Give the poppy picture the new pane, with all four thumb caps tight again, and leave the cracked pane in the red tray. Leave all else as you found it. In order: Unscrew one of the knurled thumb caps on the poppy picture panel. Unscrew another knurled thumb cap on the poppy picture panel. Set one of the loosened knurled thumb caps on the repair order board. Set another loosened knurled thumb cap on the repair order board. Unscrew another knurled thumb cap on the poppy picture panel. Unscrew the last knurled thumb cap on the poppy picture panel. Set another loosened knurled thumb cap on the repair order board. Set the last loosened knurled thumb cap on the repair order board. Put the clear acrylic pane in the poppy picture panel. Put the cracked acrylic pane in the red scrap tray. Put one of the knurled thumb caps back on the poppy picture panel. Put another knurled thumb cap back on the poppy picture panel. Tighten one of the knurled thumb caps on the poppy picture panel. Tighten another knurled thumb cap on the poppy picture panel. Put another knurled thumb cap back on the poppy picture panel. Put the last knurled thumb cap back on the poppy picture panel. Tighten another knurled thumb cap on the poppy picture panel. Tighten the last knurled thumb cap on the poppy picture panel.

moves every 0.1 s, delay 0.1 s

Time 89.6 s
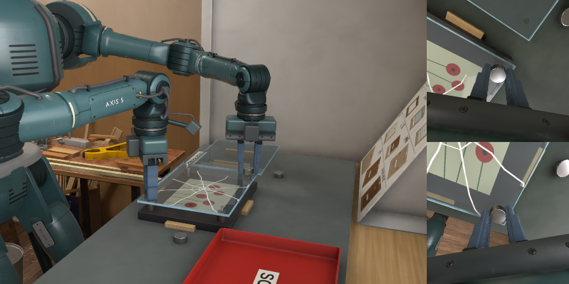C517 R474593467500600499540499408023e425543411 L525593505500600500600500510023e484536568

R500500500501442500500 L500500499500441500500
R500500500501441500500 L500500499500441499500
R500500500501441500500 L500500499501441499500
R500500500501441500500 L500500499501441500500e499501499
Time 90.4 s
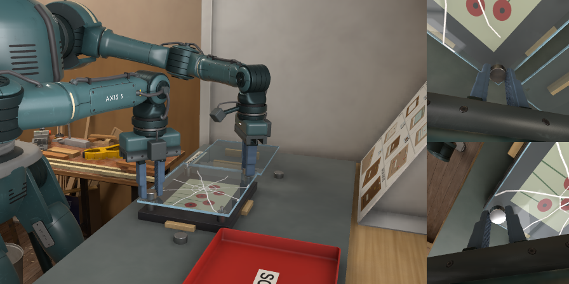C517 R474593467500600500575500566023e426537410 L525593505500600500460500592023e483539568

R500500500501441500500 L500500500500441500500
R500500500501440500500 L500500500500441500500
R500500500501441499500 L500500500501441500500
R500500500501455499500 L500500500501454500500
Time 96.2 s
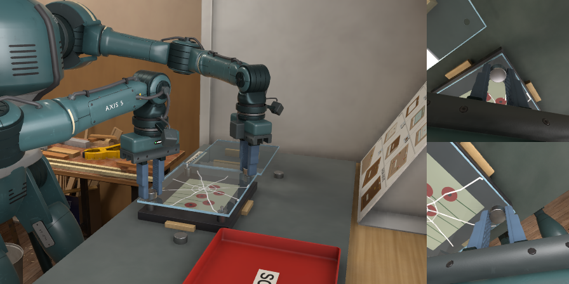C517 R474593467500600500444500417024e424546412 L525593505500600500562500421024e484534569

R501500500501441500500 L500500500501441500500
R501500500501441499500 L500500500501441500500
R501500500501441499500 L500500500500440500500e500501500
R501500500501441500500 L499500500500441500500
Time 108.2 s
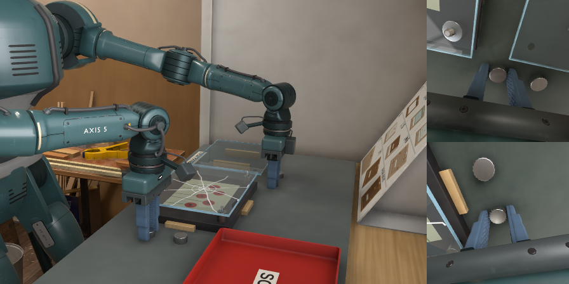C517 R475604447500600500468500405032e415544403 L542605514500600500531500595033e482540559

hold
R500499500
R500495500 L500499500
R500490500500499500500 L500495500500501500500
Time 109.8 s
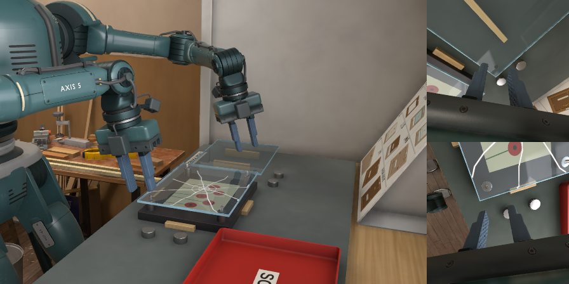C517 R471585461528596506595473482032e410534398 L523585532532595498594468514031e478532604

R494498528497453482500 L469499526504532483500
R495499529499460480500 L471500527502525481500
R498501531502475476500 L473503526500516481500
R501504533506491474500 L476504524498508481500
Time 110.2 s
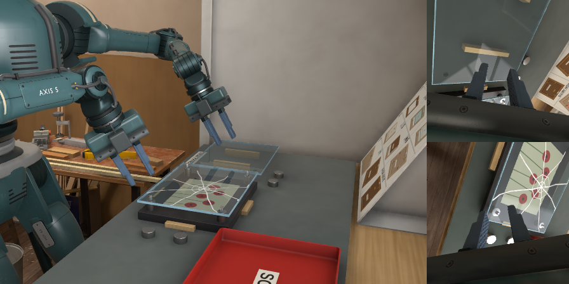C517 R469585474549584524576446535032e405538396 L511585544555582484579443478031e464531626

R502506533509501473500 L479504522496503481500
R503505530510508474500 L480505521495501482500
R504504526510512476500 L482504520495500483500
R505505524510514477500 L483503520496500483500
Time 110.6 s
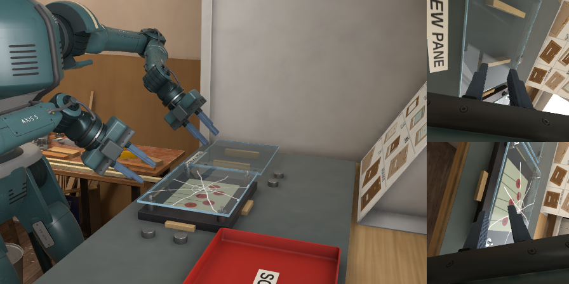C517 R471587487578556527552417521032e403556401 L503587554574563477560423481031e449532638

R505505518507518478500 L485504519496500481500
R506505512504523480500 L486505517495500479500
R506505509502526483500 L489505514494501478500
R505506506500529484500e504540558 L494505509494501477500
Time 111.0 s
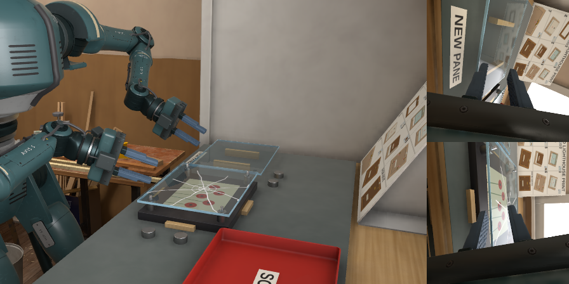C517 R473590493596529502529404502032e401579420 L496590562589537472535407489031e441532643

R503505504500527486500e505530554 L497505504495500480500
R501503503500520490500e503519541 L499503501496500486500
R500502502500512495500 L500501499498500492500
R500501501500506498500 L500500499499500496500
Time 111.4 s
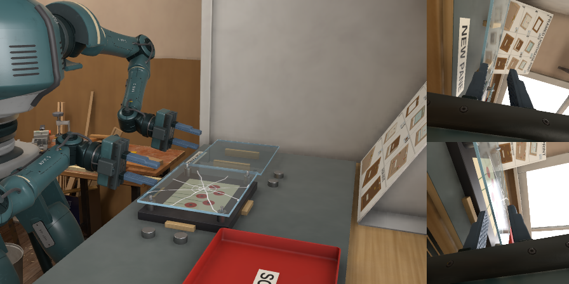C517 R474591495595515473514401496032e403588436 L495591563594516470515401495031e442538641

hold
hold
hold
R501501499499499498484 L501504500500500498482
R501503499498499495500 L501508500499500495500
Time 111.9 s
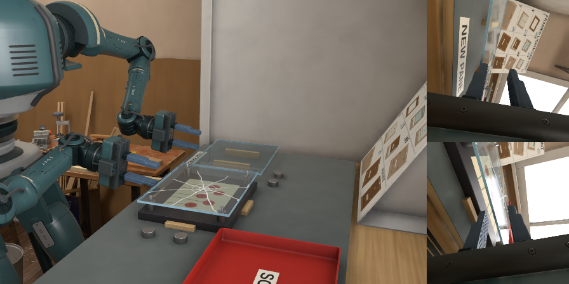C517 R474592495594514470513401495032e404589439 L495591563594514470513401496031e443539640

R501505500498500493500 L500512500498500494500e509513491
R501506500498500493500 L500513500498500493500
R501505500498500494500 L502511499498500493500
R502504499499500495500 L503509499499500495500
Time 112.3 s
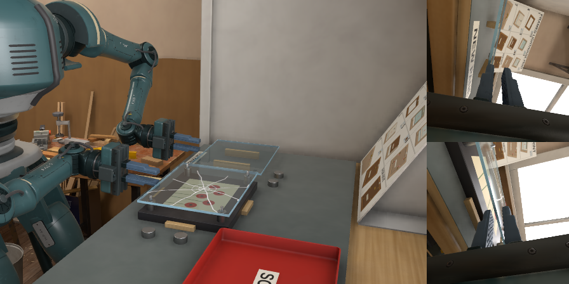C517 R474594495595503470503400499016e403589439 L496597563595503470503400499013e447546636

R505501498 L505505499
R508500497 L508502498
R512500497 L512500497
R515500497 L514500496
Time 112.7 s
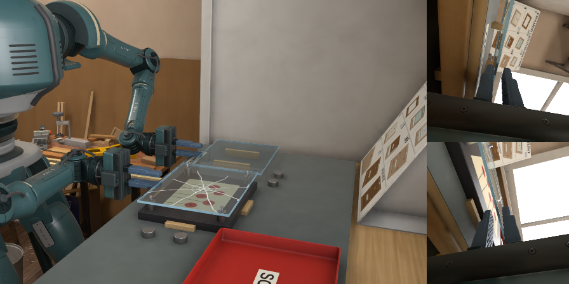C517 R477594494595500470500400500016e404588438 L499598562595500470500400500013e448548634

R514500496 L513500496
R511500497 L511500497
R506500498 L506499499
L502500500
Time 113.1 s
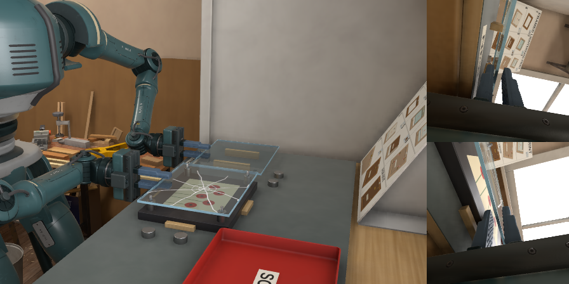C517 R483594492595500470500400500016e405587438 L504598560595500470500400500013e449548633

L500500500
hold
R500500500500500500484 L500500500500500500486
hold
hold
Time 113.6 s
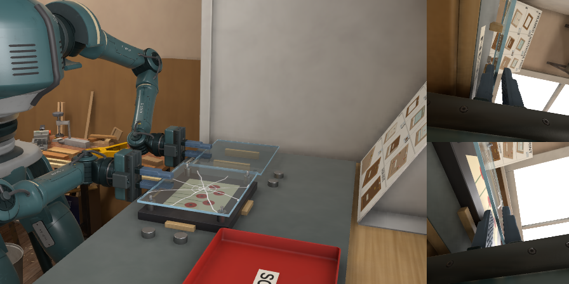C517 R483594492595500470500400500008e405587438 L504598560595500470500400500007e449548633

hold
hold
R500499500 L500498500
R500497500 L500496500
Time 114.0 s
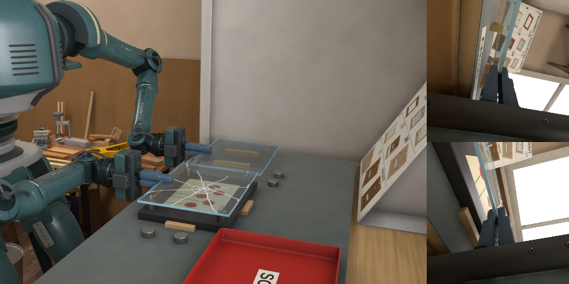C517 R483594492595500470499400500003e406587438 L504598560595501470501400500003e449548633

R500495500 L500494499
R500492500 L500492500
R500488500 L500488500
R500486500e506497498 L500485500
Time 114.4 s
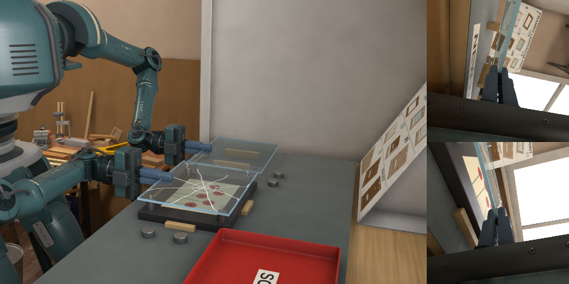C517 R483593492595501470501400499003e406587438 L504597560595501470501400499003e449547634

R500487500 L500487500499500498500
R500489500499500498500 L500490500
L500494500
hold
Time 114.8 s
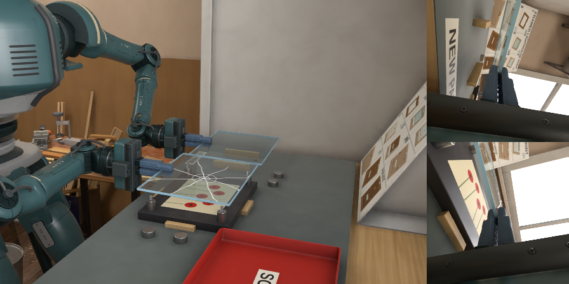C517 R483587492595500470500400500003e408586437 L504591560595500470500400500003e448544636

R500499500
hold
R499498499 L499499500
R499496497 L499497499
R499492494 L499494497
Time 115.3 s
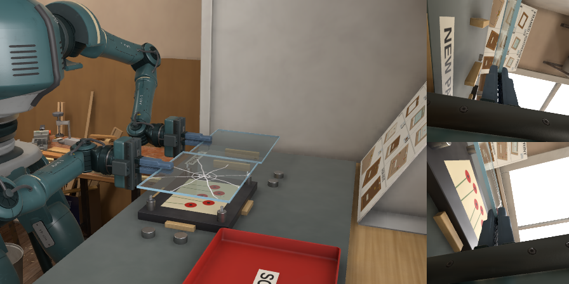C517 R482586492595500470500400500003e407586437 L504591560595500470500400500003e448544636

R499487486 L499491493
R499484478 L497490487
R502486467500500500500 L493491475e513510488
R506489457500500501500 L490494464
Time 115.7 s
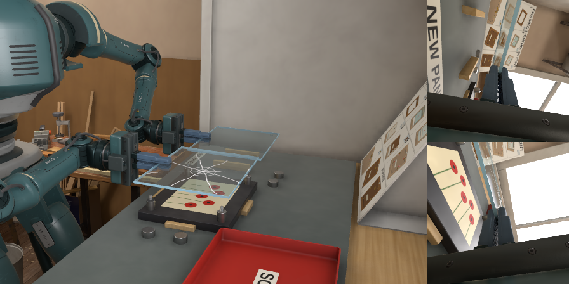C517 R482581485596500470500400500003e406584431 L503587556595500470500400500003e448544636

R509490449e488477458 L488497454
R510492447501501501500e486474458 L486500450
R511493447e483472461 L486500447
R513495448500501501500 L486500448500501499500
